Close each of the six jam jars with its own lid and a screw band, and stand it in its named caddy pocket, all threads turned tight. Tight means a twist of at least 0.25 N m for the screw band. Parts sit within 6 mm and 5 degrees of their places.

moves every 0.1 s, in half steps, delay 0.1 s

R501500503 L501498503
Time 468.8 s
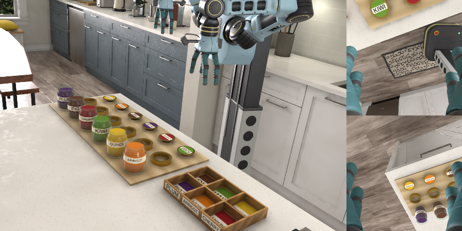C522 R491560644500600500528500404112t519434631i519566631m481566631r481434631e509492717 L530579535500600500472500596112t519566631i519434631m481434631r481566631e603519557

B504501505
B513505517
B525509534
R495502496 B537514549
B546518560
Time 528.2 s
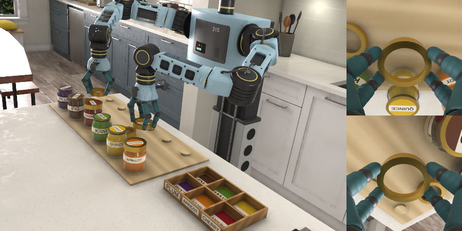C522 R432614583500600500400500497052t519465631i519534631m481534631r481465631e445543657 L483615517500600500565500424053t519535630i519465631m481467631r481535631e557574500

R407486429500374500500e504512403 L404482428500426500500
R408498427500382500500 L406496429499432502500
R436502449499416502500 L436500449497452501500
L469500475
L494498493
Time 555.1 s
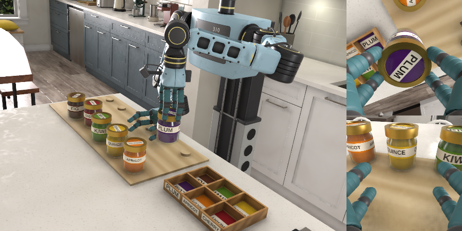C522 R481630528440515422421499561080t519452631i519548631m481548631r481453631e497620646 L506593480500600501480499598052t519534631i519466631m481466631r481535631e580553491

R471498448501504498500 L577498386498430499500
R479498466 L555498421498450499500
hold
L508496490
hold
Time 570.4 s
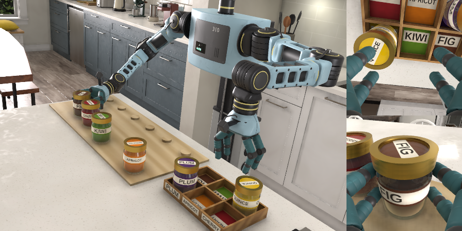C522 R422629576455516412411500546058t519463631i519537631m481538631r481463631e473595691 L547608452500600499429501570070t518543631i519457631m481457631r481543631e611555496

R622494513e517486528 L386498631502452501500e447500481
R618494467497504501500e518528492 L386500631502452501500
R609496429500506500500e516558459 L387500630502452501500
R600496404500506500500 L387500630502450501500
R595496394500506500500 L386500631502450501500
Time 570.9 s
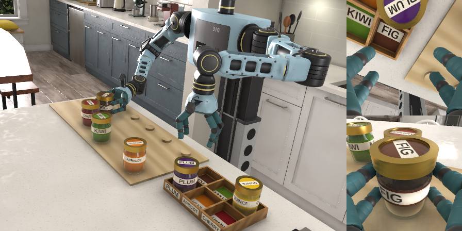C522 R445629573452515414413500549058t519463630i519537631m481538631r481463631e477595695 L523607479500600499409501541070t518543631i519457631m481457631r481543631e600555493

R594496393 L386500631502450501500
R594496391498504499500 L387500634501452503500
R592494392500504500500 L388498632501452503500e377502508
R592496392500504500500 L388498632501452503500
R588504397500504500500 L389498630501452503500
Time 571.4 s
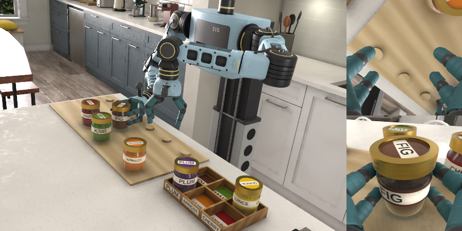C522 R463629550448516416415500553058t519463630i519537631m481538631r481463631e484612675 L499607506500600499400500506070t518543631i519457631m481457631r481543631e577556491

R579510408 L389502630501452503500
R554508439498502499500 L393514626501452503500
L404528613499458502500
L437540578499472502500
L468546543499486502500
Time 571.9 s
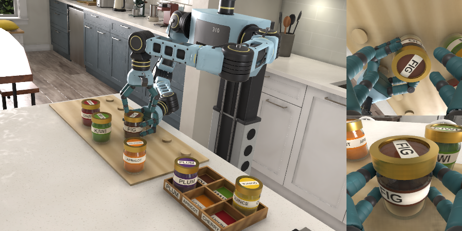C522 R475630535446515417416500555058t519463630i519537631m481538631r481463631e493619656 L476611532501600499404501471070t518543631i519457631m481457631r481543631e546558503

L492544514
L501536503
L503522499
hold
R501498503
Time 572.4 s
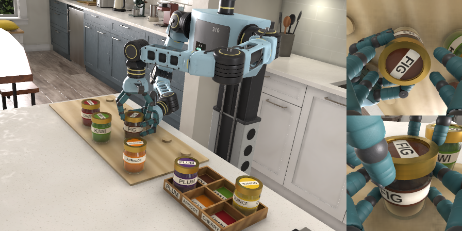C522 R475630535446515417416500554058t519463630i519537631m481538631r481463631e493619657 L474618534500600499405500469070t518543631i519457631m481457631r481543631e545561504

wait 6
R504500501
hold
hold
Lt500498500i500501500m500501500r500499500
L501500503t500494500i500505500m500510500r500490500
L499502502
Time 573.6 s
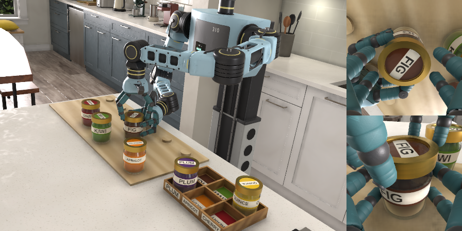C522 R475631535446515417416500554058t519463630i519538631m481538631r481463631e493619656 L474618534500600499405500469069t518542631i519457631m481457631r481543631e545561504

Lt500494500i500505500m500505500r500495500
L502500501500502500500t500495500i500505500m500504500r500496500
L502500501500516500500t500496500i500505500m500500499r500499500
L502500501500534500500t500498500i500503500m500503500r500497500
L502500501500570500500t500493500i500511499m500511499r500489499
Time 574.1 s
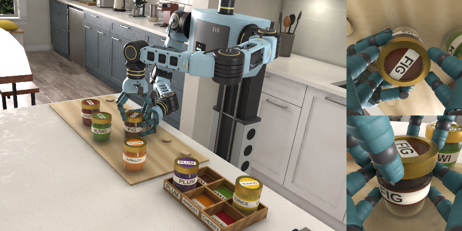C522 R475631535446516417416500554058t519463630i519538631m481538631r481463631e493619656 L474618534500600500403500474057t518535631i519463631m481464631r481535631e545561504

L502498501500602500500t500488498i500519497m500520497r500481496
L502500501500624500500t500486497i500522496m500522495r500479495
L502500501500632500500t500487498i500520496m500520496r500481496
L502498501500636500500t500489498i500518496m500518496r500483496
L502498501500636500500t500491499i500517497m500517497r500485497
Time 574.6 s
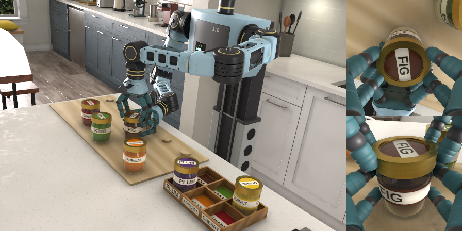C522 R475631535446516417416500554058t519463630i519538631m481538631r481463631e493619656 L474619534500600500413500549053t519533631i519464631m481466631r481533631e545561504

L502498501500636500500t500492499i500515498m500515498r500486498
L502498501500636500500i500514498m500514498r500487498
L500500500502636501500
L499500502502636501500
L499500502500636500500
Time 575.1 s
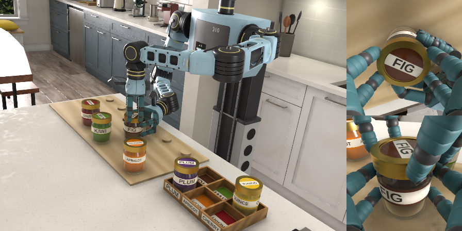C522 R475631535446516417416500555058t519463630i519538631m481538631r481463631e493619656 L474619534500600500503500600054t519534631i519464631m481466631r481533631e545560504

L499500502500636500500
L499498502500636500500
L499498502502632501500
L499498502502620501500
L501498503502602501500
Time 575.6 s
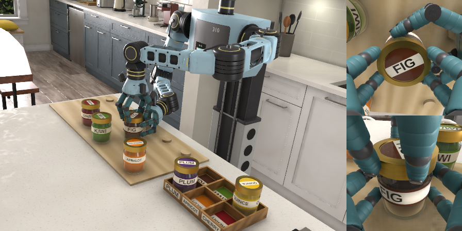C522 R475631535446516417416500555058t519463630i519538631m481538631r481463631e493619656 L474619534500600500584500555054t519534631i519464631m481466631r481533631e545559504

L500498504500568500500t499492499m500513498
R504498501 Li501512499m501512498r501488498
Lt498493499i501511499r501488498
Lt499491499i501513498m501511498r501488498
Li501514498m501512498r501487498
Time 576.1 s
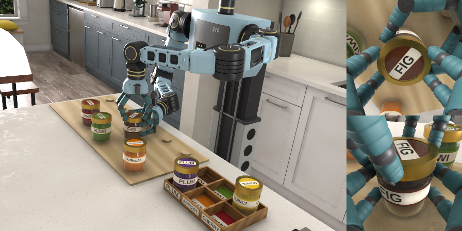C522 R475631535445515418417500556058t519463630i519538631m481538631r481463631e494619656 L474619534500600500596500529055t520535631i519464631m481467631r481533631e545559504

Lt499490498i501515497m501514497r501486497
R504500501t500512499i500481497m500482497r500517498 Li501515498m501514498r501485497
Rt500501500i500501500m500499500r500499500 Li501515498m501514497r501485497
R505500504t500498500i500502500m500502500r500498500 Lt499490499i501514498m501514498r501486497
Rt500496500i500504500m500504500r500496500 L500496504
R508498507t500489500i500508500m500509500r500490500 L503484503
R511496515t500491500i500509500m500509500r500491500 L503464503
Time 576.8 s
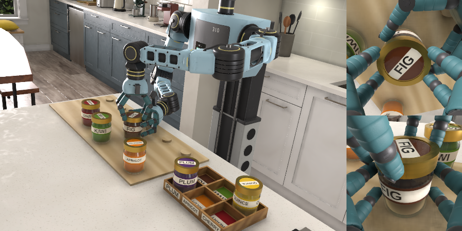C522 R476631536446515418417500555065t519461631i519542631m481541631r481461631e494619657 L474619534500600500596500528054t519535631i519464631m481466631r481533631e544559504

R517494524i500505500m500505500 L501432503i501515498m501514498r501487498
R521494534i500501500m500501500 L501402503i501514498m501514498r501487498
R529494541r500499500 L508384497500488500500i501514498m501514498r501487498
R535494548m500499500 L518380486500466500500i501514498m501514497r501487498e514442492
R544492535500498500500 L537400467500444500500t499491499i501514498m501514497r501488498
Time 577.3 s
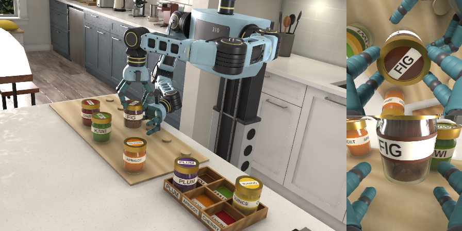C522 R479630540446516417416500554080t519452631i519548631m481548631r481452631e495619662 L474605534500600500596500529054t519535631i519464631m481466631r481532631e545553503

R555494509500494500500 L559434444500430500500i501514498m501514497r501488498
R557496475500490500500e509504476 L577466425500426500500i501514498m501514498r501488498
R552498450500486500500 L586486413501424498500i502514498m502514498r502488498
R545498434500484500500 L589496410501424498500i502515498m502514498r502487498
R542500431500484500500 L588500412501424498500i502515498m502514498r502487498
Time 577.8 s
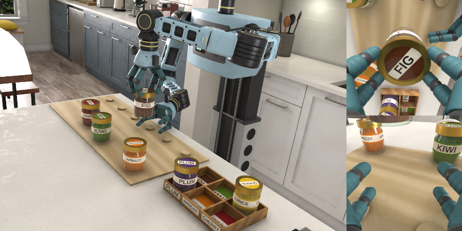C522 R489629541450516415414500550080t519452631i519548631m481548631r481452631e497620662 L486592522499600500573501568055t519535631i519464631m481466631r481532631e557547497

R537498428500484500500 L589500415501424498500i502515498m502514498r502487498
R530498428500484500500 L589498415499424497500i502514498m502514498r502487498
R518498426500484500500 L589498415499424497500i502514498m502514498r502487498
R501500425500484500500 L587498414498426499500i502514498m502514498r502487498
R484500425500482500500 L587500414500426500500i502514498m502514498r502487498
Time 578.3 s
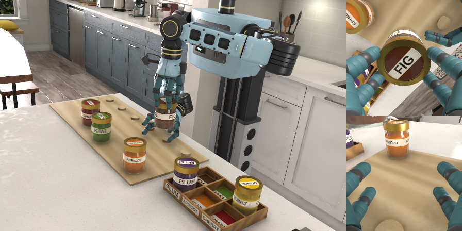C522 R496629525460515410409500541080t519452631i519548631m481548631r481452631e499620648 L504592503500600500527500596055t519535631i519464631m481466631r481532631e579548491

R470500428500482500500 L587498414500426500500i502514498m502514497r502488497
R461498431500482500500 L589498417499426497500i502514498m502514497r502488497
R455496433500484500500 L589498417499426497500i502514498m502514497r502488497
R456496436501484498500 L586498418499426497500i502514498m502514498r502487498
R459496441501486498500 L586498418498426499500t499490499i502515498m502514498r502487498
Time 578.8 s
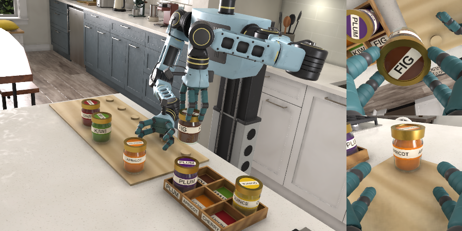C522 R491629509471515406404500529080t519452631i519548631m481548631r481452631e493616636 L522593484500600500473500596055t519535631i519464631m481466631r481533631e597550492

R466498455501488498500 L571496433498440499500i502515498m502515498r502487498
R478496474 L546496460498462499500i502515497m502515497r502487497
Li502515497m502515497r502487497
Li502515498m502515497r502487498
Li502514498m502514497r502487498
